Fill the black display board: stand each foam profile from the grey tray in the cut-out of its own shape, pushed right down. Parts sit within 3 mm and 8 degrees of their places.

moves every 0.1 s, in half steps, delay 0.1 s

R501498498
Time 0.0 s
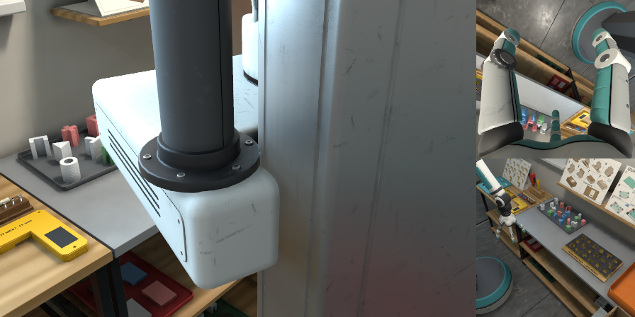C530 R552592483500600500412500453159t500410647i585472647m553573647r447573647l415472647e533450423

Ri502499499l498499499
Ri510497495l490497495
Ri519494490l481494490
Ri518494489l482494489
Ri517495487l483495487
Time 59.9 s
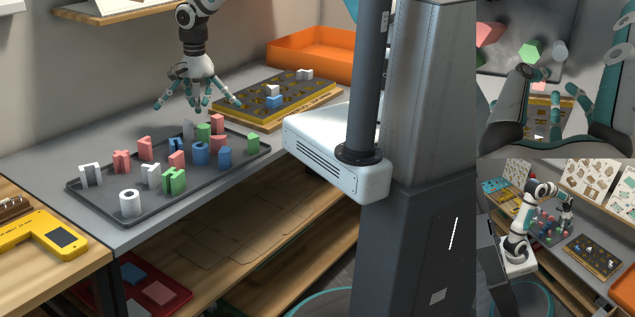C530 R468641570501600501497499600036t500475647i613463629m516521646r485521646l389464631e539518527

R471506469498502504500
R488502484
hold
hold
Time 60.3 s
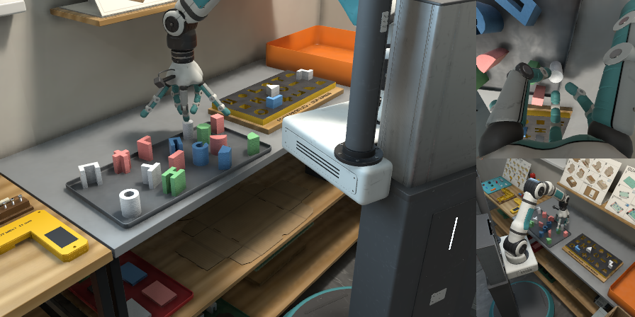C530 R463643564500600500498500600036t500475647i613463629m516521646r485521646l389464631e535519525

hold
hold
hold
R504496500
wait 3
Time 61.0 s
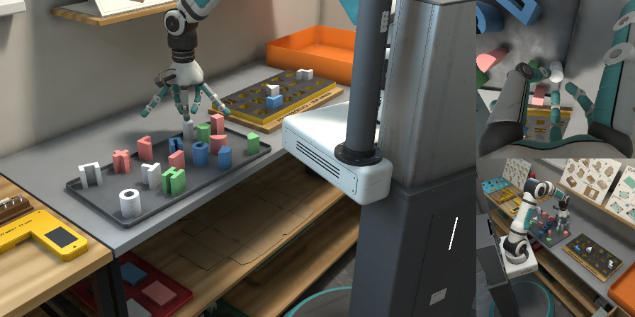C530 R463642564500600500497500600036t500475647i613463629m516521646r485521646l389464631e535519525

R502506501t500498499m500501500r500501500
R502514501
R500522500500502500500t500499500
R500526500
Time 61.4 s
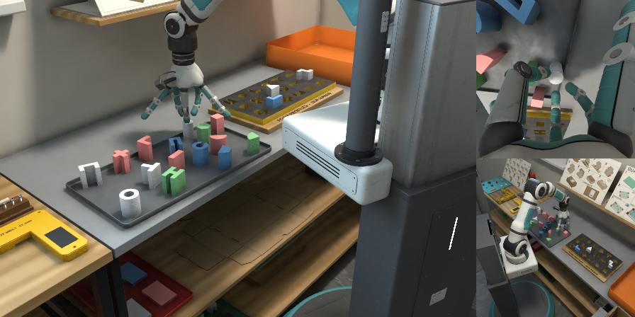C530 R463646565500600500498500600038t500473646i613463629m516521646r485522646l389464631e534521526

R502524501
R503516499
R503508499
hold
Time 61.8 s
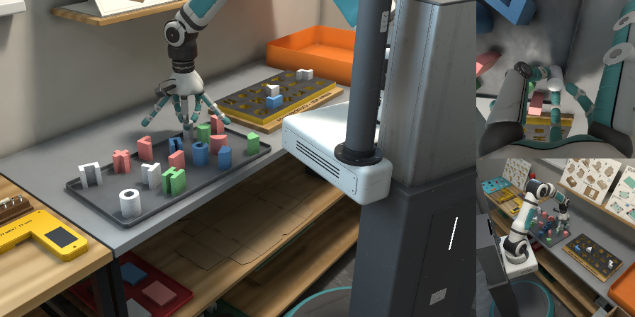C530 R462650565500600500498500600038t500473647i613463629m516521646r485522646l389464631e532522527

R503498499
hold
Rt500502500m499499500r500499500l498499498
Rt500505500m497496500r502496500
Rt500505500
Rt500505500m497496500r503496500
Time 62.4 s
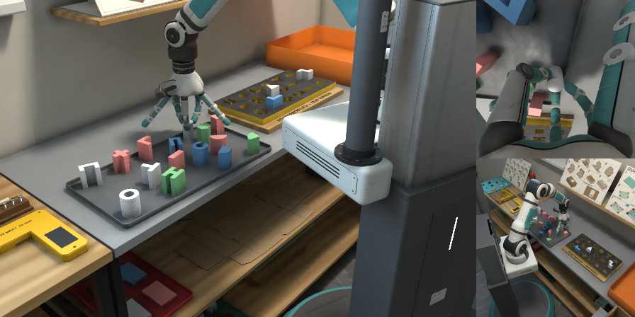C530 R463650565500600500498500600031t500477647i613463629m514519647r486519646l389464631e532522527

Rt500505500m497496500r503496500
Rt500501500m499498500r503496500
Rt500503498m499498499r501499499l500500499
Ri498501502l501500501
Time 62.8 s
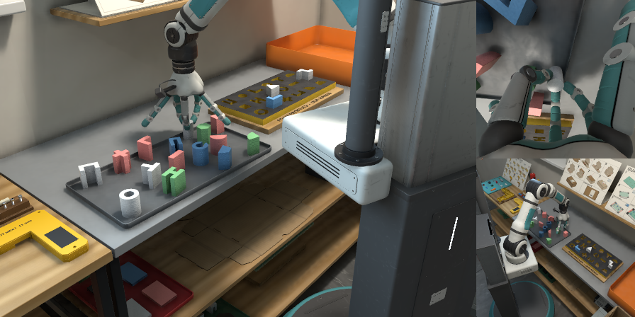C530 R462650565500600500498500600027t500478648i613463629m513517647r487517647l389464631e532522527

R503496499i497501503m499499499l501500501
R503488499t500502499
R503476499
R503458499i499501501l501500501
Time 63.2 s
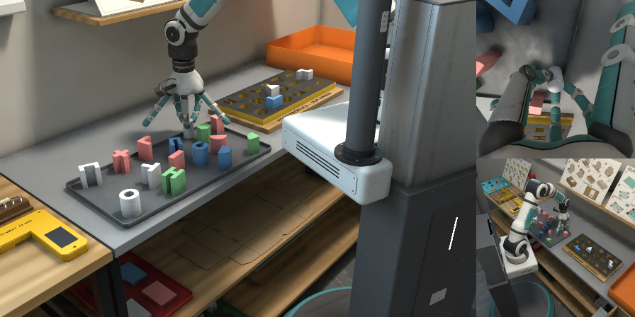C530 R463648565500600500498500600027t500480646i610464632m513517647r487518646l390464632e532522527

R503444499
R503438499
R500442500
R500454500i499500501
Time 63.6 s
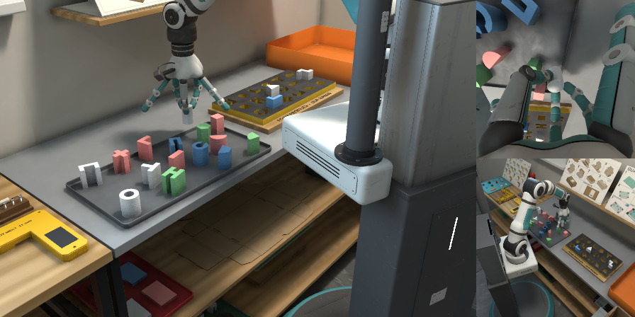C530 R463635565500600500498500600027t500480646i609465633m513517647r487518646l391464633e538517524

R503470499
R503484499
hold
hold
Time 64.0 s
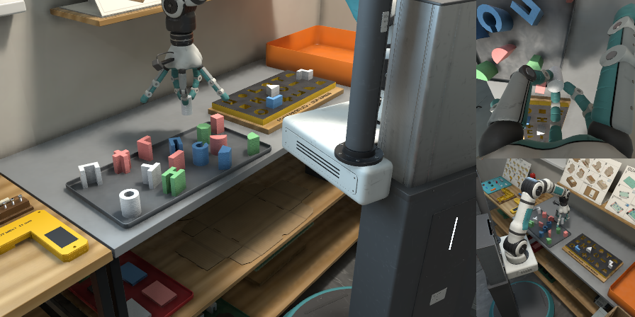C530 R462631565500600500498500600027t500480646i608465634m513517647r487518646l391464633e540516523

hold
R512496511i501500499m498498499
R522494526
R538492548502500501500
R553490567502498501500
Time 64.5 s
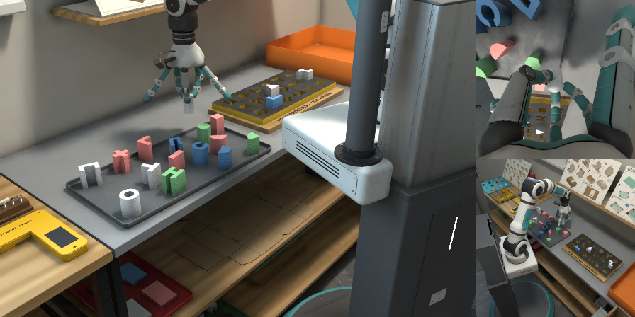C530 R465631568500600500498500600027t500480646i607465634m512517647r487518646l391464633e541516524

R564490584
R571492595503498499500
R574494599503496499500
R574496599
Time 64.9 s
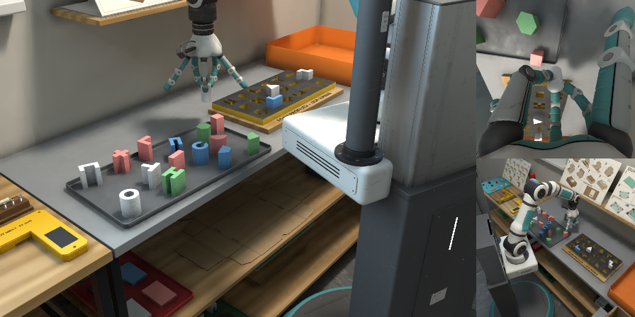C530 R477629586499600501497499600027t500480646i606466635m512517647r487518646l391464633e546515529

R576502600502498501500
R575508597504498500500
R566510588504498500500
R556512573
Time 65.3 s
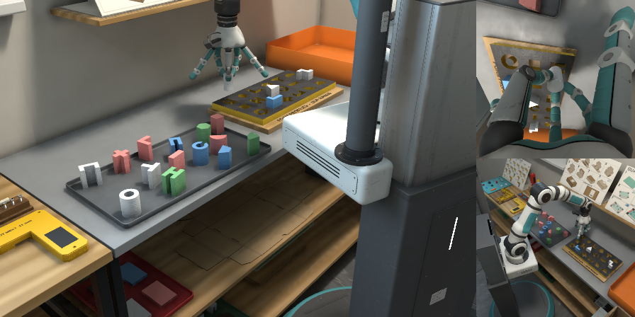C530 R493630608499600502495498600027t500480646i606466635m512517647r487518646l391464633e550517538

R540508553502498501500
R526504532
R513500514
R505500503501500498500
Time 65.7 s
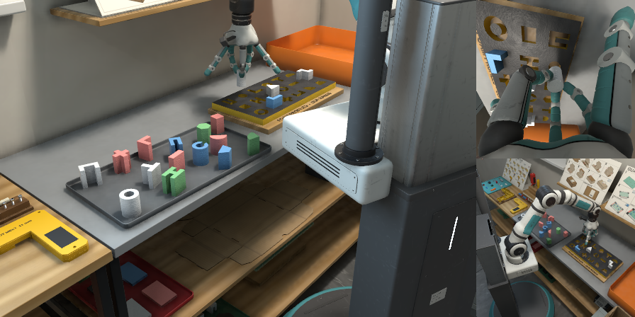C530 R502633621498600502493497600027t500480646i606466635m512517647r487518646l391464633e552520545

hold
R503498499
R503498499
R504502500500500504500
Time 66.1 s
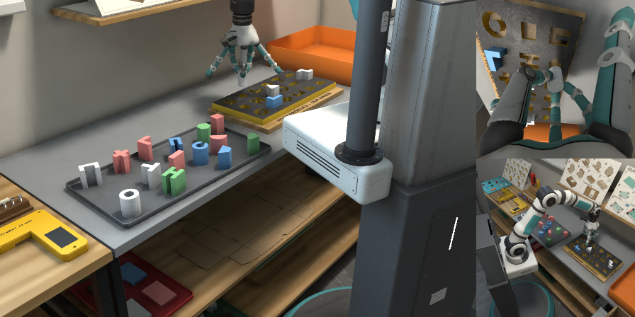C530 R502633622499600503493497600027t500480646i606466635m512517647r487518646l391464633e552520545

R504508500499500511500
R507514499498500517500
R510520499498500521500i502499498r501498499
R509522500500500521500
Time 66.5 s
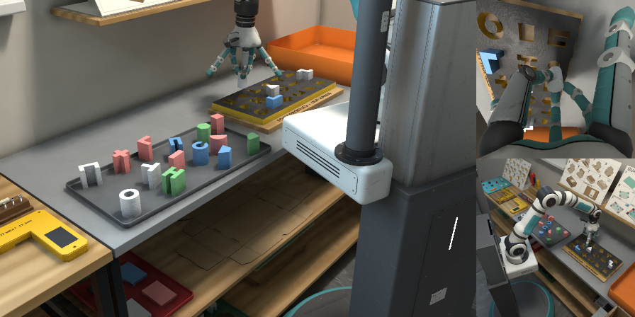C530 R503635622490599501493498600027t500480646i606466635m512517647r487518646l391464633e555520546

R507520499500500516500
R507516499
R504514500
R504512500
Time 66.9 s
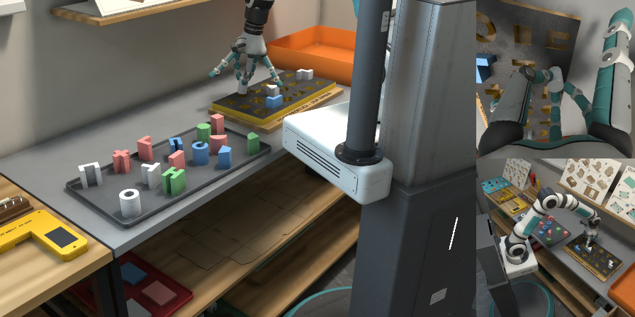C530 R503640622481598501494498600026t500480646i605466636m512517647r487517646l391464633e556520547

R507510499
R510504499
R507502499
R504502500
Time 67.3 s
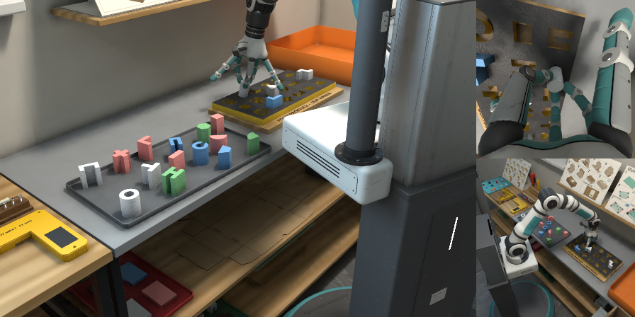C530 R504642622481598501494498600026t500480646i605466636m512517647r487517646l391464633e556521548

R503504499
R498504499501500494500
R492506498501500485500
R488510498501500478500
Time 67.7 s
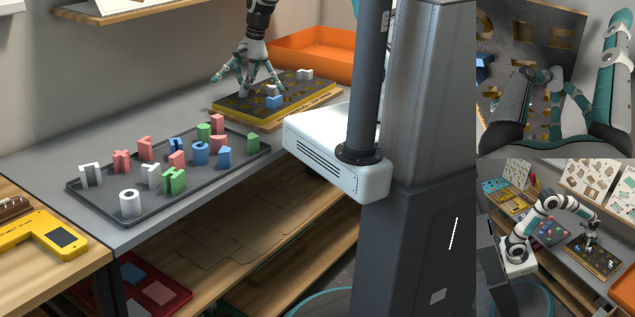C530 R504643622484599501494498600026t500480646i605466636m512517646r487517646l391464633e554522549

R488514498502500476500
R493512501502500483500
R498510499500500491500
R501504498
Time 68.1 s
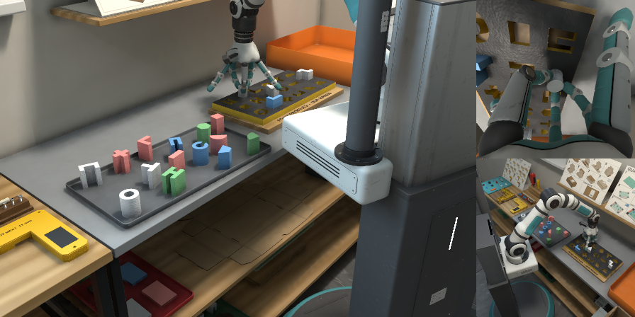C530 R502646622498600502493498600026t500480646i605466636m512517646r487517646l391464633e549525550

hold
hold
Rt500501500i502499499m500499500r500499500
Rt500499500i501500500m500499500r500499500
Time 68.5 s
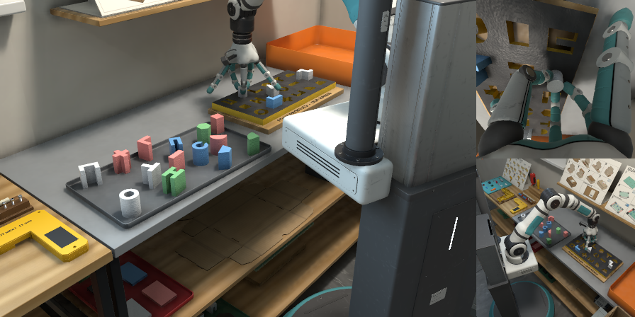C530 R502647622499600502493498600026t500480646i605466636m512517646r487517646l391464633e549526550

Rm500501500r500501500
Rt500499500m500501500r499501500
Rt500499500m501502500r499502500
Rt500498500
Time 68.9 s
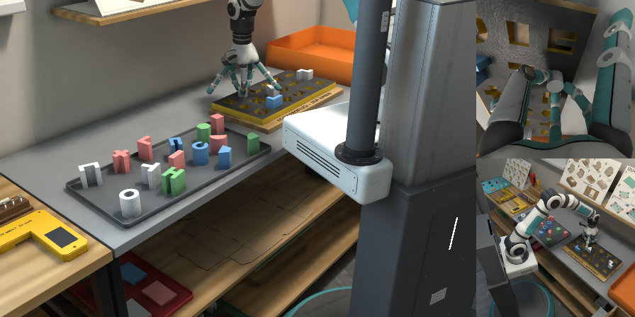C530 R502647622499600502493498600028t500478646i605466636m512517647r487518646l391464633e549526550

Rt500495500m503504500r497504500
Rt500492500i504498496m505506500r495506500l498499498
Ri505498496r496505500l497499497
Ri507498494m503504500r498503501l497499497
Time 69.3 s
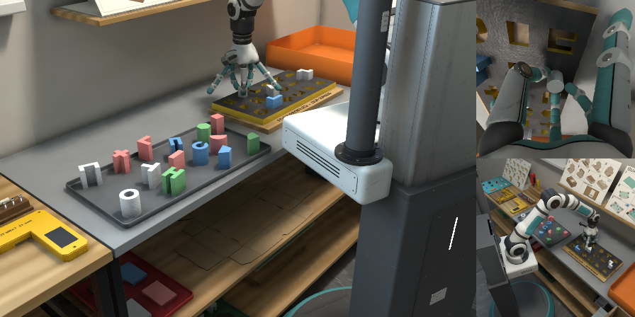C530 R502647622499600502493498600040t500472647i605466636m516522647r483522646l391464632e549526550

Ri507498494l497499497
Ri504499496l496499496
R503490499i503499497
R503476499
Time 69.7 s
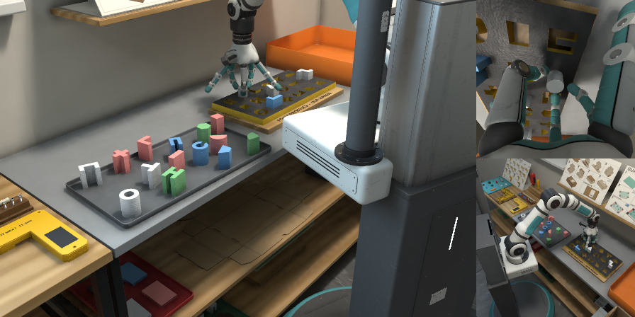C530 R502646622499600502493498600045t500470646i611464631m518525647r482524647l390464632e549526550

R499458493
R493446480500502500500l497499497
R482448454500508500500
R468460424500514500500
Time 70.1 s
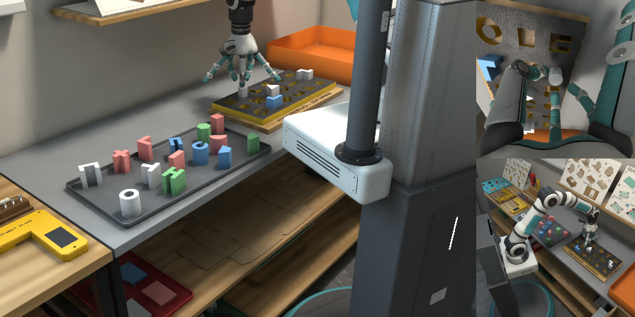C530 R501638619499600502495498600045t500470646i613464629m518525647r482524647l390464632e550522547

R457474402498516499500l496499496
R454488391497518501500
R452498388497518501500
R451502385497518501500
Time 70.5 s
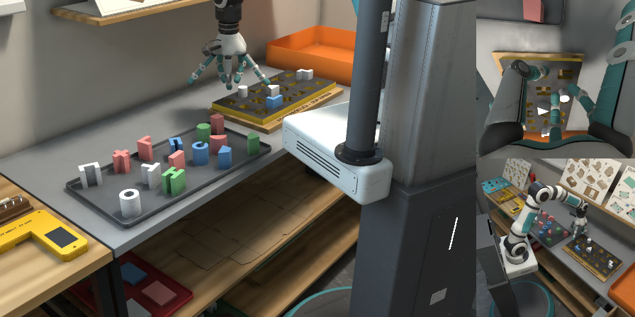C530 R491633596500600502508498600045t500470646i613464629m518525647r482524647l389464631e550515535

R452508386497518501500
R452516388497520501500
R454524396497518501500
R461528408497514501500
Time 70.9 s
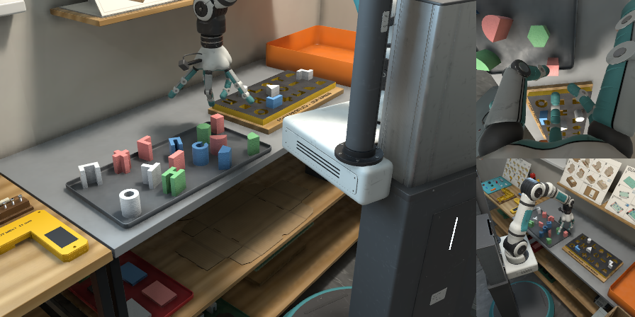C530 R480636571500600501522499598045t500470646i613464629m518525647r482524647l389464631e548512525

R473528428497512501500
R483522452500508500500
R492512473500504500500
R497502489
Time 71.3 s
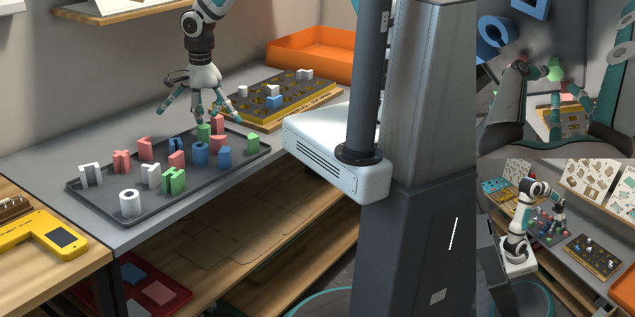C530 R474642557501600501530499595045t500470646i613464629m518525647r482524647l389464631e543513520

hold
R502498501499500502500
hold
hold
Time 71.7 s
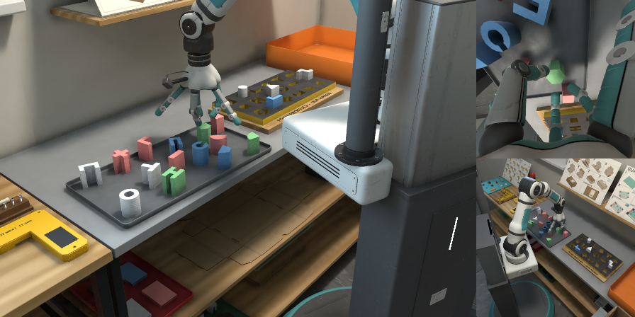C530 R474643557500600500530500595045t500470646i613464629m518525647r482524647l389464631e543514520

R503504499
R503514499
R503522499500502500500
R503526499
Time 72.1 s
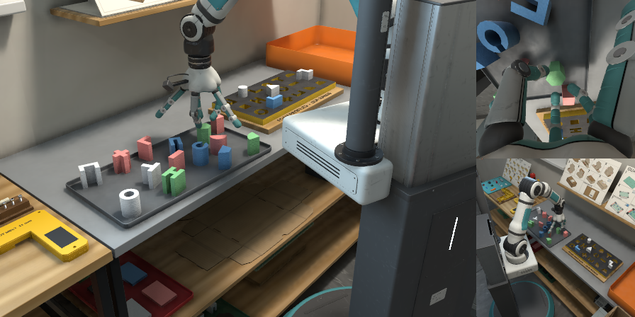C530 R474645557500600500530500595045t500470646i613464629m518525647r482524647l389464631e542514521

R503524499
R503518499
R503508499
hold
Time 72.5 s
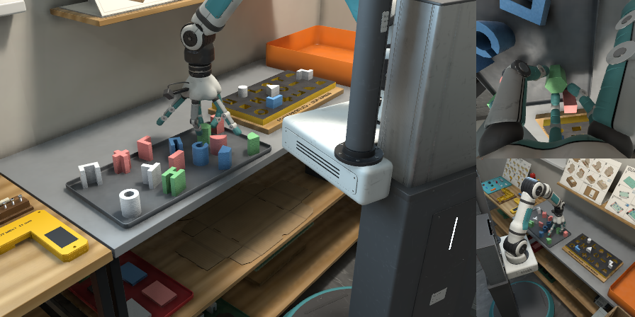C530 R474650557500600500531500595045t500470646i613464629m518525647r482524647l389464631e539516522

hold
Rt500501500m499499500r502498500l498499498
Rt500505500m497496500r504496500
Rr504495500
Rt500505500m497496500r504495500
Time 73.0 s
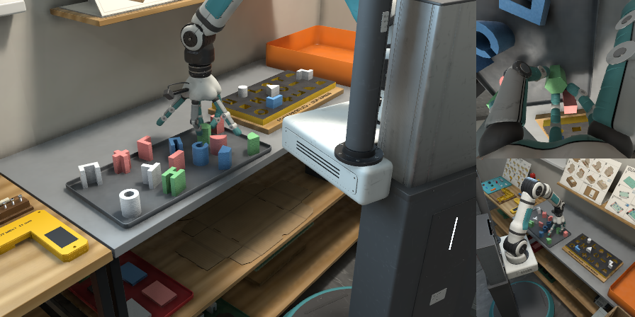C530 R474650557500600500531500595040t500473647i613464629m516523647r484522647l389464631e539516522

Rt500505500m497496500r504495500
Rt500499500m497496500r500499499
Rt500503499i499500501m499498499r502496498l499500499
Rt500503498i497501503l501500500
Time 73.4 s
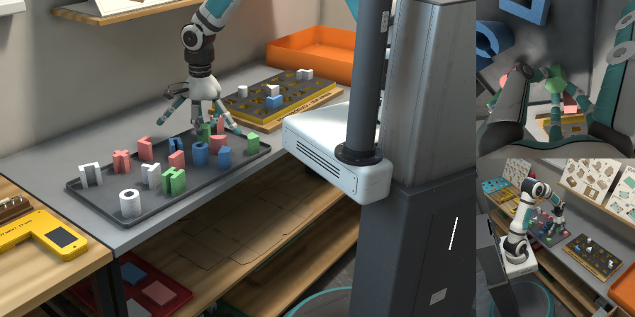C530 R474650557500600500531500595034t500474647i613463629m514519647r485519647l389464631e539516522

Rt500504498i496501504l501501501
R503488499i497501502r502498499l501500500
R503476499l499500499
R503458499
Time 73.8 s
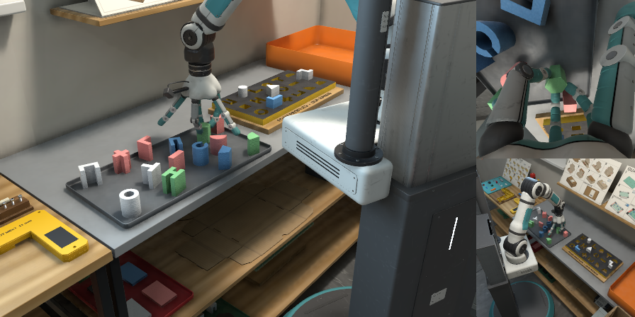C530 R474647557500600500531500595033t500475646i607465634m515520647r486519647l394465635e540515522

R503444499
R501438498
R501442498
R503456499
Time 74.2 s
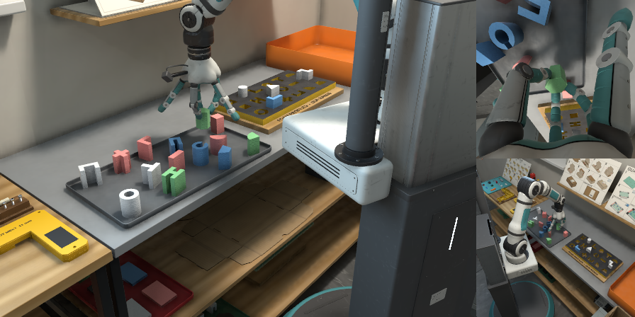C530 R474635557500600500531500595033t500475646i605466636m514520647r486519647l394466635e546511518

R503470499
R503484499
hold
hold
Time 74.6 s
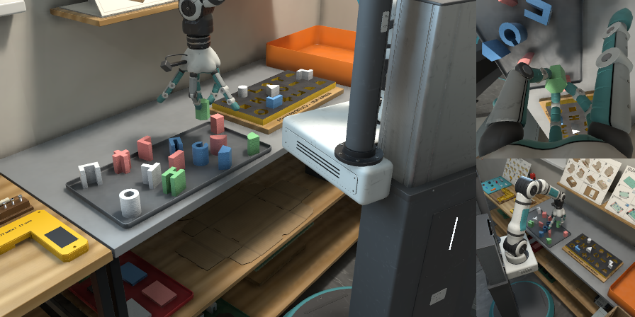C530 R474631557500600500531500595033t500476646i605466636m514520647r486519647l394466635e548510517

R510496515
R520494531
R534492555500498500500
R547490577500496500500
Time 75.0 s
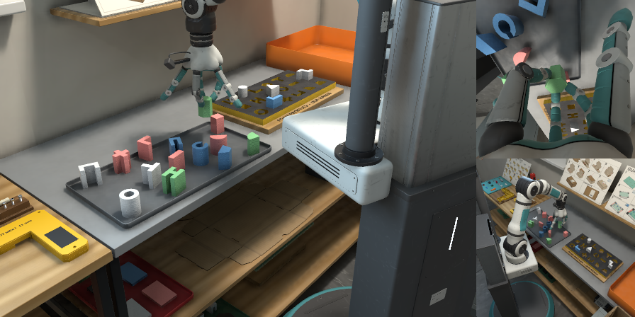C530 R478631564500600500530500595033t500476646i605466636m514520647r486519647l394466635e550510520

R558490595
R566492606502496501500
R567494611
R566496610502496501500
